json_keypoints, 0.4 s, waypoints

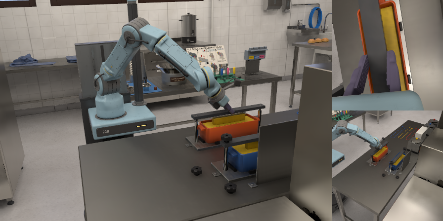R 546 431 133, 0 65 -76, 100 0 0, 31. Base. Camera 1532 -162 533, -90 29 -33, 32 95 -4
{"arm": {"points": [546.3, 353.3, 223.7, 520.4, 431.3, 132.7, 571.6, 431.5, 132.6]}, "base": [0.0, 0.0, 0.000]}

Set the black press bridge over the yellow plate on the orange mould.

{"arm": {"points": [546.2, 352.7, 213.4, 535.4, 430.9, 122.5, 555.8, 431.0, 122.4]}}
